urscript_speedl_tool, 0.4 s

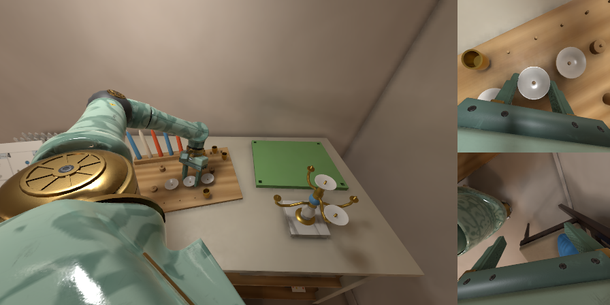R 440 617 -236, 0 100 0, 97 0 -25, 110. L -163 555 455, -20 90 -38, -88 0 48, 54. Base. Head 50 41. Camera 1389, 0 66 75, 100 0 0

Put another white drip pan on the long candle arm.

speedl(in_tool([0.000, 0.000, 0.000, 0.00, 0.00, 0.00]), a=5) # right
rq_move(0) # right
speedl(in_tool([0.013, -0.011, -0.030, 0.01, 0.00, -0.03]), a=5) # left
rq_move(137) # left
set_base([0.000, 0.000, 0.000])
set_head([0.00, 0.00])
